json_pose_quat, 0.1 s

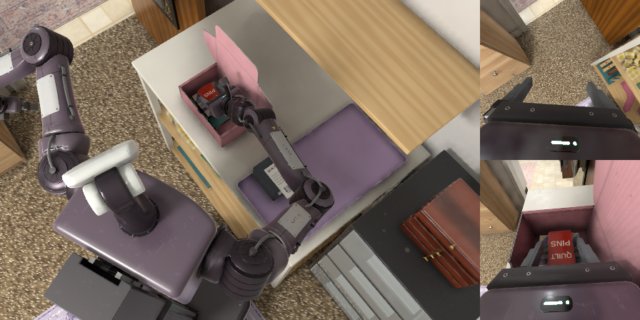R 573 166 56, 34 75 -57, 91 -41 0, 67. L 217 687 93, 34 25 -90, 47 -88 -7, 110. Base. Camera -39 -274 1312, 33 18 -93, 47 -88 0
{"right": {"position": [0.573, 0.166, 0.056], "rotation": [0.251, -0.744, -0.482, -0.389], "gripper": 0.067}, "left": {"position": [0.217, 0.687, 0.093], "rotation": [0.085, -0.948, -0.230, -0.202], "gripper": 0.110}, "base": [0.000, 0.000, 0.000]}

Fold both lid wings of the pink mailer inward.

{"right": {"position": [0.563, 0.147, 0.090], "rotation": [0.250, -0.744, -0.482, -0.389]}, "left": {"rotation": [0.085, -0.948, -0.230, -0.203]}}
